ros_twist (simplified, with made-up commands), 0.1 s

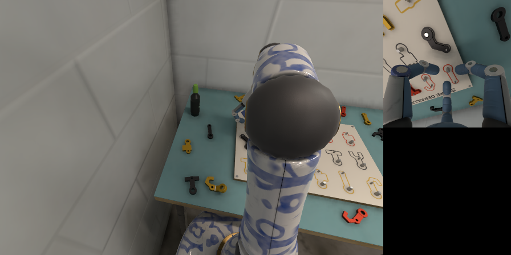R 464 -66 1040, 1 0 -100, 93 37 0, 34, tips 0 -25 132, 22 13 132, -22 13 133. Base. Camera 19 151 1509, 67 0 -74, -1 -100 0

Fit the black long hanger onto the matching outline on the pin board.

twist: {linear: {x: -0.037, y: 0.280, z: -0.009}, angular: {x: 0.01, y: 0.03, z: -0.76}}
gripper: {position: 0.034}
thumb: {thumb_x: 0.000, thumb_y: 0.000, thumb_z: 0.000}
index: {index_x: 0.000, index_y: 0.000, index_z: 0.000}
middle: {middle_x: 0.000, middle_y: 0.000, middle_z: 0.000}
cmd_vel: {linear: {x: 0.000, y: 0.000}, angular: {z: 0.00}}
